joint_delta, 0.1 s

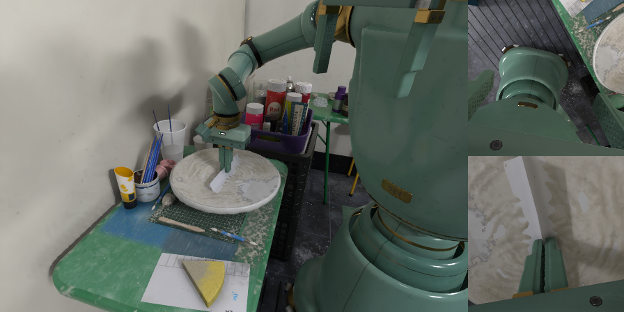R joints 29 69 -37 132 92 -105 46, 370 -317 689, 0 0 -100, 63 -78 -1, 2. L joints 147 11 -95 115 155 -92 126, 348 -13 994, 0 0 -100, 0 -100 0, 110. Torso joints 169. Camera 648 215 1067, -43 -75 -50, -88 48 3

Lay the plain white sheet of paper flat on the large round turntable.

R498499499498496502498498
